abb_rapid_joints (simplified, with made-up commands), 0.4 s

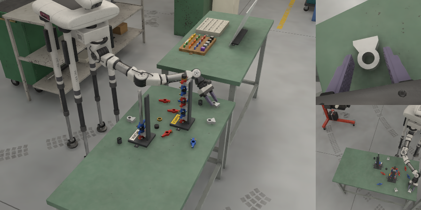R joints -7 76 -80 57 -147 67 64, 930 406 25, 70 9 -71, 14 -99 1, 48. Torso joints 515. Base. Camera 2112 -1123 1354, -61 54 -58, 67 74 -2
MoveAbsJ [-7.2,75.6,-80.4,57.5,-146.8,66.8,63.6], v10, fine, tool0;
g_MoveTo 47.5;
Set_torso [515.4];
Set_base [0.0,0.0,0.0];

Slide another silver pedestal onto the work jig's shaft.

MoveAbsJ [-7.1,75.3,-80.4,57.5,-147.0,66.4,63.9], v20, fine, tool0;
g_MoveTo 0.0;
Set_base [-0.1,0.0,0.0];
